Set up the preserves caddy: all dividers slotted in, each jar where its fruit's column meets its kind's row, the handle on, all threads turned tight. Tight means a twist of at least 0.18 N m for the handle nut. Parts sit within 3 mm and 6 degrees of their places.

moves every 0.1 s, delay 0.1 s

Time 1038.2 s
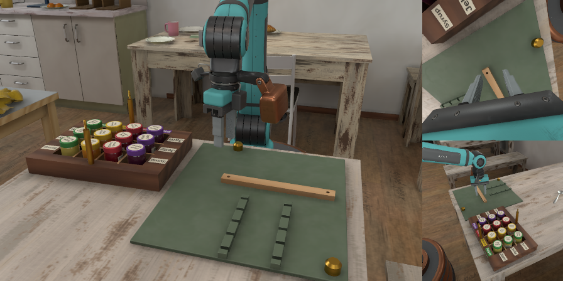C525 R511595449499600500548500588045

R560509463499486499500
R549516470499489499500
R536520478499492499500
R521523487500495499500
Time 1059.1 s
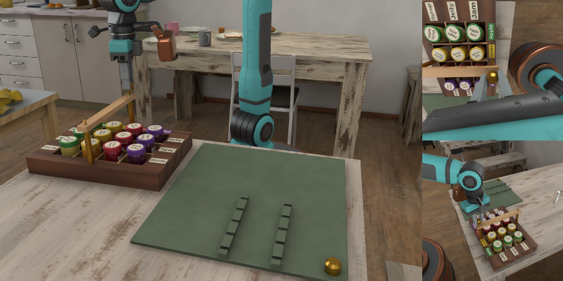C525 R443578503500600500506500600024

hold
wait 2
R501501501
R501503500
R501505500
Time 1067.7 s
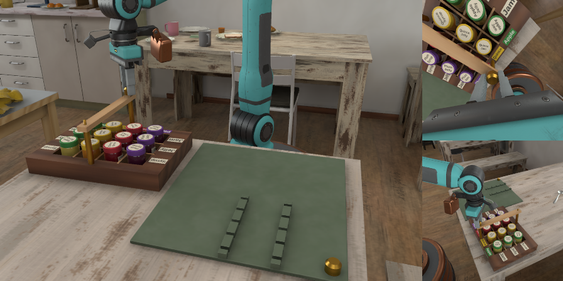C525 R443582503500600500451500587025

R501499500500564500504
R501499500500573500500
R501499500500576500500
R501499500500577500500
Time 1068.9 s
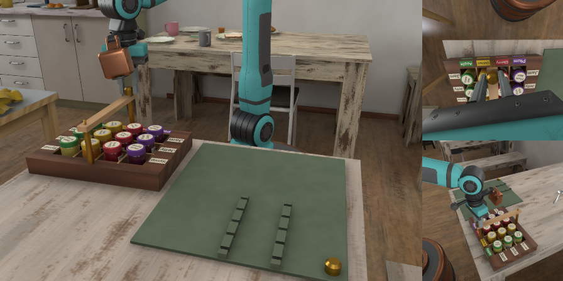C525 R443582503500600500596500471025

R501499500500578500500
R501499500500578500500
R501499500500578500500
R501499500500577500500
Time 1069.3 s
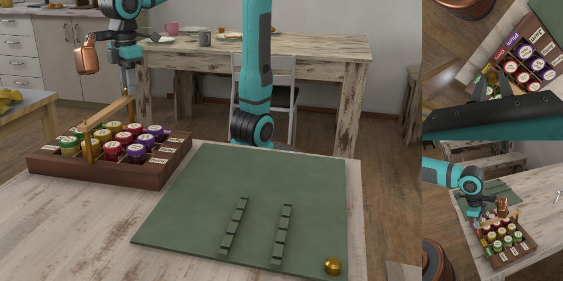C525 R443582503500600500543500410025

R501499500500577500500
R501499500500577500500
R500499500500578500500
R500499500500578500500
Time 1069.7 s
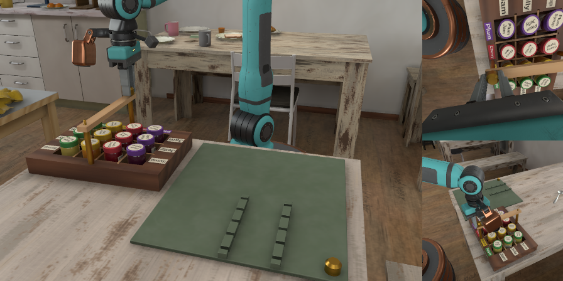C525 R443582503500600500462500407025

R501499500500578500500
R501499500500577500500
R501499500500577500500
R501499501500577500500
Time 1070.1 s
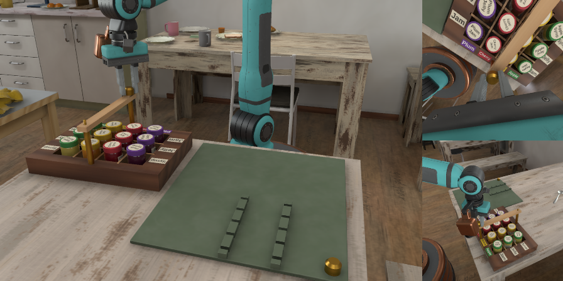C525 R443582503500600500406500466025

R501499501500578500500
R501499501500574500500
R501499501500555500500
hold
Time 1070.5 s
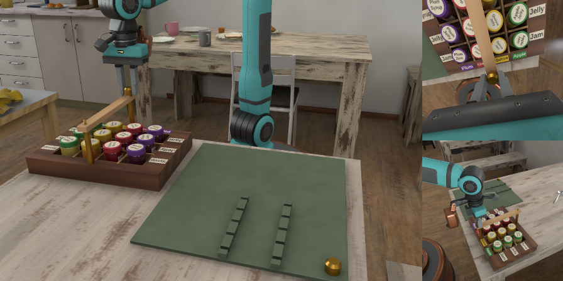C525 R443582503500600500409500542025

hold
hold
hold
hold
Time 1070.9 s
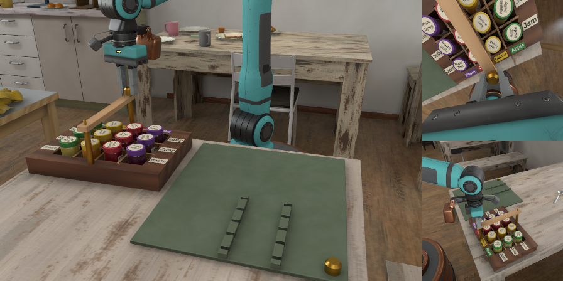C525 R443582503500600500415500552025

R501499500500500500510
R501499501500500500509
hold
hold
R501498500500496500500
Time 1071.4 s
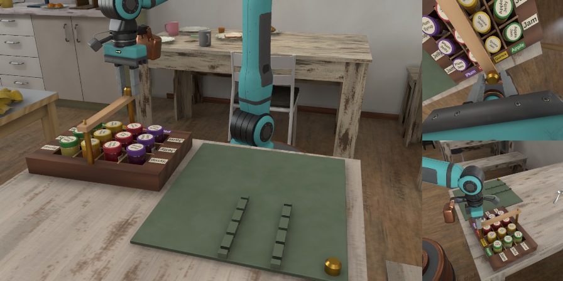C525 R443582503500600500415500552034

R501498500500477500500
R501499500500455500500
R501499501500436500500
R501499501500427500500
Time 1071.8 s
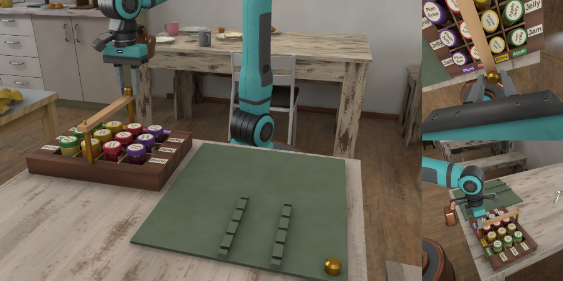C525 R443582503500600500402500519034

R501499501500424500500
R501499500500423501500
R500499500500423501500
R501499500499422501500
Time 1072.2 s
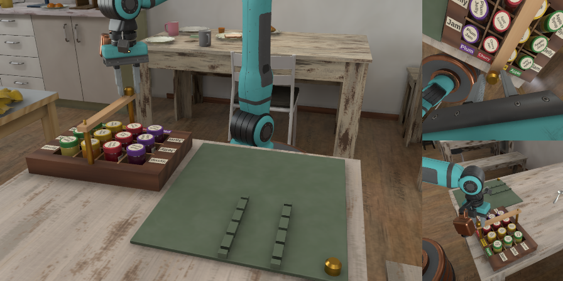C525 R443582503500600500419500441034

R501498501500422500500
R501499501500422500500
R501498501500423500500
R501499501500423500500
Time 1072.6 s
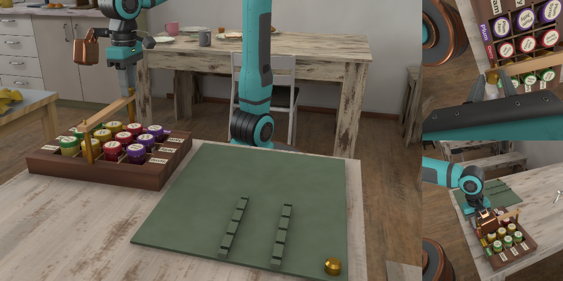C525 R443582503500600500490500401034

R501499501499423500500
R501499501499422500500
R500499501499422500500
R500499500500423500500
